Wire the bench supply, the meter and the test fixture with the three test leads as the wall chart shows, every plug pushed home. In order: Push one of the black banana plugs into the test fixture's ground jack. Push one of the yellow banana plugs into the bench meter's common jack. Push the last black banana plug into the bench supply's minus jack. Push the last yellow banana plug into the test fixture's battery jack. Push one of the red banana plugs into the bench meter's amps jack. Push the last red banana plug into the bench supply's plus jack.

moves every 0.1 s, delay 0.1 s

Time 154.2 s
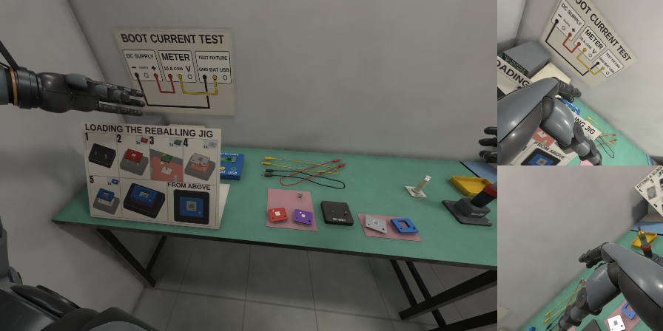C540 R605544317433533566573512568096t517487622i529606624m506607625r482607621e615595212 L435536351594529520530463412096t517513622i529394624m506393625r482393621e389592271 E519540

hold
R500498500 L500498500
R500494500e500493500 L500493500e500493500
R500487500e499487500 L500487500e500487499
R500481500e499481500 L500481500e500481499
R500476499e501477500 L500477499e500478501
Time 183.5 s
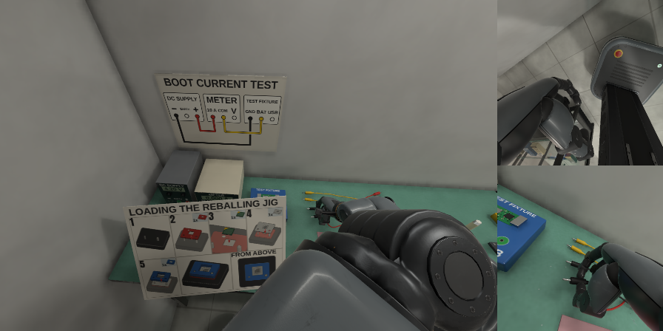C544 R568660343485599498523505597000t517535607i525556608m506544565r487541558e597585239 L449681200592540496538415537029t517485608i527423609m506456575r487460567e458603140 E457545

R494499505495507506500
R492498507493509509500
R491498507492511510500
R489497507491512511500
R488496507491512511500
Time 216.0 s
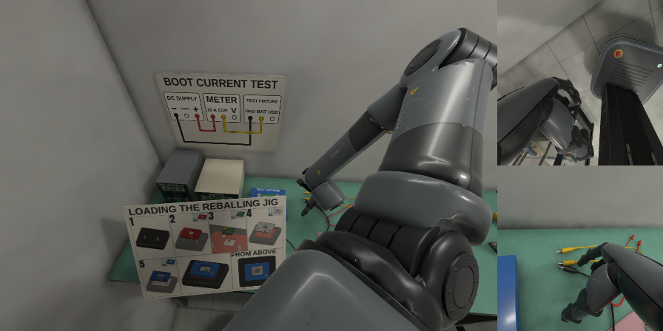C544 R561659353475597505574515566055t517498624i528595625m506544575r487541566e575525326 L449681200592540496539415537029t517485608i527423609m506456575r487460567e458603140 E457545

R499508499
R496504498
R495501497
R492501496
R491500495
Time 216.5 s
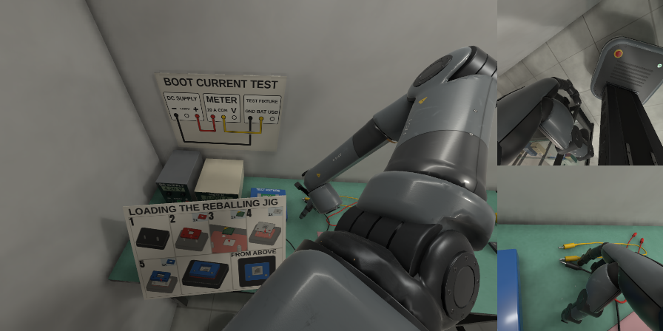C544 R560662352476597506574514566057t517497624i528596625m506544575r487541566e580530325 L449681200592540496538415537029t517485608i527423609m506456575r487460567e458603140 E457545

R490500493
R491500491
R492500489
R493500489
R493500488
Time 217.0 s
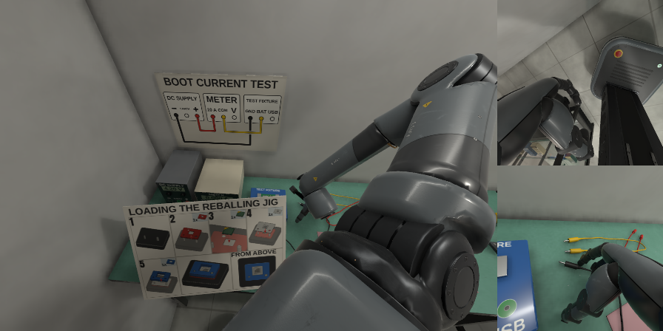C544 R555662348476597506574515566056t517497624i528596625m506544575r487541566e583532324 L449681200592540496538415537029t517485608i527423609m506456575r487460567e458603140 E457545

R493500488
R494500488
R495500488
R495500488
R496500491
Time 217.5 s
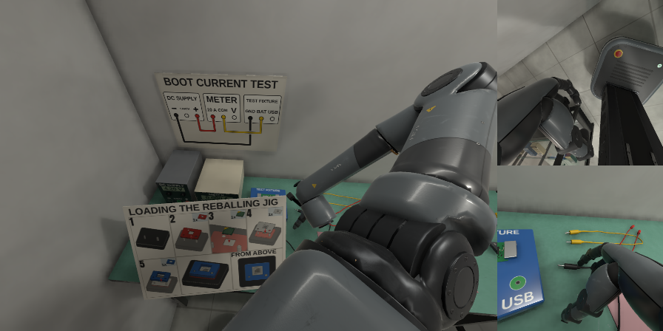C544 R552662341476597506574515566056t517497624i528596625m506544575r487541566e585534323 L449681200592540496538415537029t517485608i527423609m506456575r487460567e458603140 E457545

R498497496
R500492502
R503488508
R505486513
R507485519e467471508
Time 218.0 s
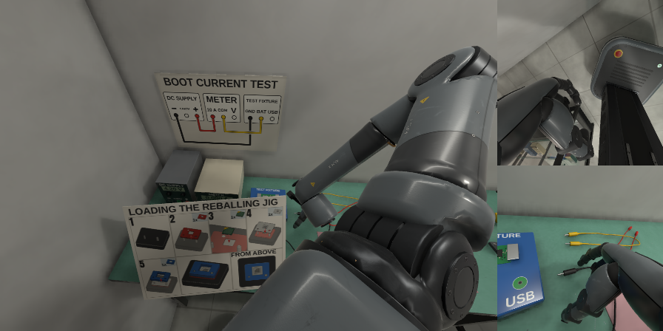C544 R552658342476597506574515566056t517497624i528596625m506544575r487541566e581530324 L449681200592540496538415537029t517485608i527423609m506456575r487460567e458603140 E457545

R508486525e468473506
R508490529e477482503
R508494530e487491501
R508497527e492496501
R506498521
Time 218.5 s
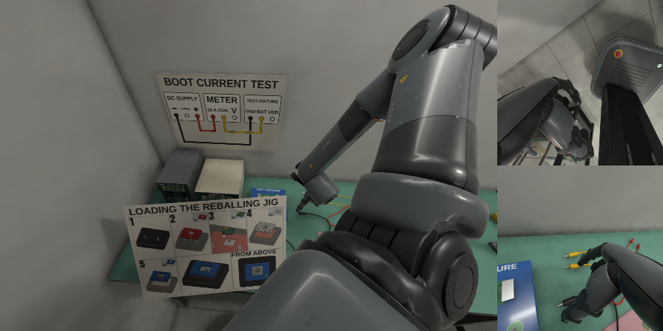C544 R556653356475597506574515566056t517497624i528596625m506544575r487541566e567519327 L449681200592540496538415537029t517485608i527423609m506456575r487460567e458603140 E457545

R503499511
R501499503
hold
hold
R499505502
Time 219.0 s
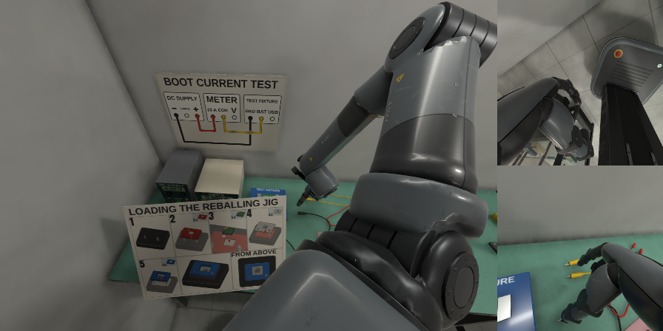C544 R557652360475597506574515566056t517497624i528596625m506544575r487541566e566518327 L449681200592540496538415537029t517485608i527423609m506456575r487460567e458603140 E457545

R499510503500499500500
R500514502500498500500
R500515501
R500513501e529522493
R499510500501500500500e528520491
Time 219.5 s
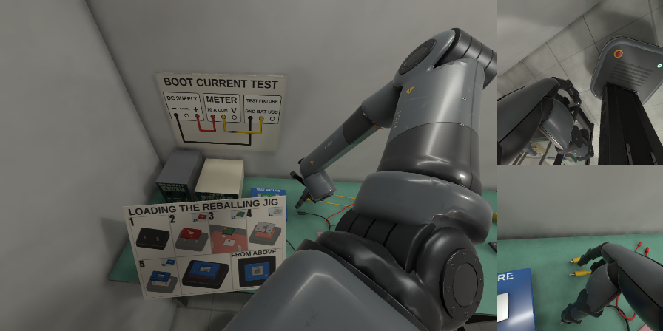C544 R557658361475597505573515567056t517497624i528596625m506544575r487541566e573525327 L449681200592540496538415537029t517485608i527423609m506456575r487460567e458603140 E457545

R499508500
R500508499
R500505497
R501501494
R501500491
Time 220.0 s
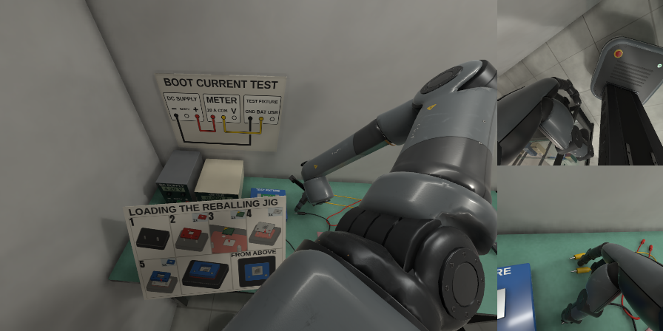C544 R557662361476597506573514567056t517497624i528596625m506544575r487541566e584534323 L449681200592540496539415537029t517485608i527423609m506456575r487460567e458603140 E457545

R500500490
R501500490
R501500492
R501497497
R501493501
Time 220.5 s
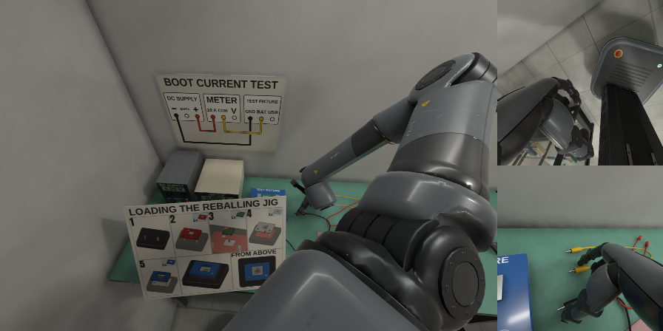C544 R557662356475597506573514567056t517497624i528596625m506544575r487541566e582532324 L449681200592540496538415537029t517485608i527423609m506456575r487460567e458603140 E457545

R500488502
R499486501
R500490500
hold
R501500500
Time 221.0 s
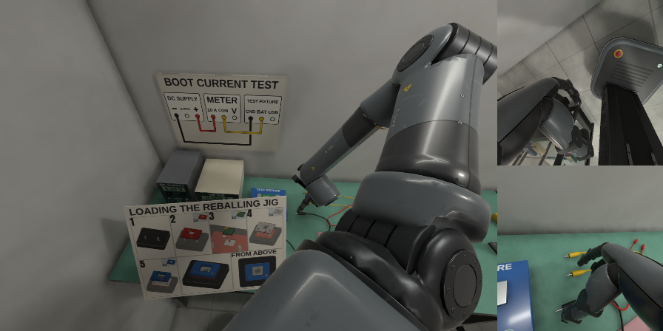C544 R558657356475597506573514567056t517497624i528596625m506544575r487541566e572523327 L450681200592540496538415537029t517485608i527423609m506456575r487460567e459603140 E457545

hold
hold
hold
R504496503497496498500t500505500i499493499
R508492507495493497500t500509496i499488491e483486501
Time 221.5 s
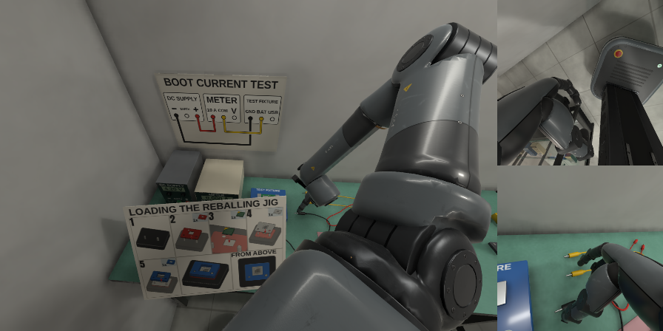C544 R558657356476597505572515568056t517497624i528595625m506544575r487541566e572523327 L449681200592540496538415537029t517485608i527423609m506456575r487460567e458603140 E457545

R511491509497489497500t500511491i499487487e490487497
R513493509501486498500t500512485i499489487
R514497505503485497500t500511488i499490493
R512501502505486495500t500510493i499490497
R506506501505488496500t500510497i499494499
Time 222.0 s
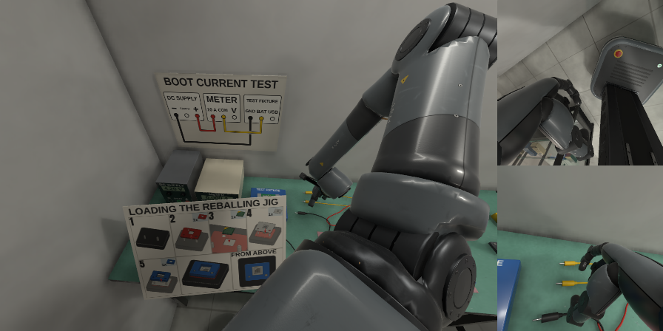C544 R565653360482598499555511583027t517516609i526574610m506544575r487541566e568518326 L449681200592540496538415537029t517485608i527423609m506456575r487460567e458602140 E457545

R501509502504491498500t500505499i499494499
Ri499495500
R500502501501499499500t500501500
R500500500t500502500
Rt500503500
